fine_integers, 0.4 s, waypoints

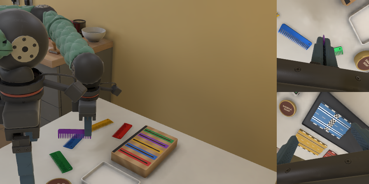R 607 -609 266, 0 0 -100, 0 -100 0, 110. L 742 -291 86, 0 0 -100, -13 -99 0, 2. Camera 661 -1048 613, 26 85 -45, 96 -25 8
60670,-60882,26631,-31412,9,7,11000,74237,-29114,8585,31332,-2110,71,248

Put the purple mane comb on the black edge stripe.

60758,-60892,26472,-31419,9,-1,11000,83293,-26719,9418,30974,5256,-26,0
